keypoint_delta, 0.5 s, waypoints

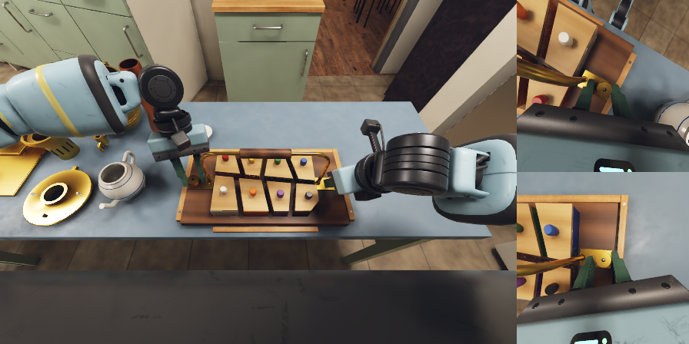R 186 415 229, -12 91 39, 96 1 27, 31. L -155 412 235, 10 91 -39, -97 -1 -25, 31. Base. Head 0 58. Camera 1198, 0 85 52, 100 0 0

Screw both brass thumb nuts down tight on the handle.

R534500529464500414408499480 L463501468602501533533500596 B500500500 E500500
